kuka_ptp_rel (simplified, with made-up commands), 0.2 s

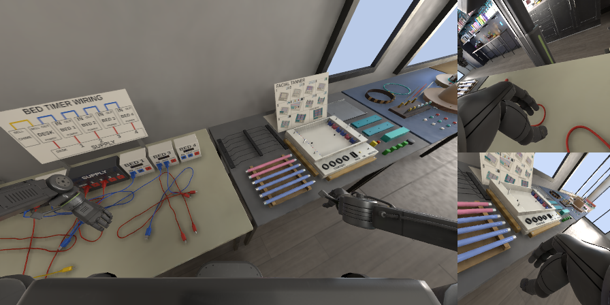R joints 79 87 -125 131 12 -65 124, 360 -385 130, 10 10 -99, 71 -71 0, 27, tips 13 19 104, 17 59 105, 3 59 105, -11 59 102, -23 62 91. L joints 62 76 -107 69 129 -76 -136, 288 494 77, -13 6 -99, 39 92 1, 27, tips 13 -19 104, 17 -59 105, 3 -59 105, -10 -60 102, -23 -61 92. Torso joints 840. Base. Head 0 50. Camera 131 -10 705, 64 1 -77, 0 -100 -1

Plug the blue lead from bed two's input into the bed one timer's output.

R: PTP_REL {A1 0.02, A2 -0.22, A3 0.03, A4 -0.04, A5 0.13, A6 -0.16, A7 0.03}
R: GRIP(27.7)
L: PTP_REL {A1 -0.07, A2 -0.19, A3 0.01, A4 -0.37, A5 0.11, A6 -0.14, A7 -0.16}
L: GRIP(27.6)
SET_base({forward -4.2, left 37.6, turn_left 0.00})
